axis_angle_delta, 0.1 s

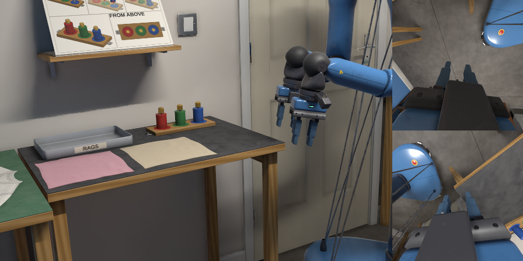R 350 35 67, 18 0 -98, 98 0 18, 38. L 354 254 69, 18 0 -98, -98 0 -18, 34. Base. Camera 721 1607 474, -4 -97 -25, -100 5 -5

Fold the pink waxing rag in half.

right position: 0.1 0.1 0.0; rotation: -0.67 0.74 -0.03 0.1
left position: 0.1 0.1 0.0; rotation: -0.70 0.72 -0.05 0.1
base: 1.7 4.3 -3.2
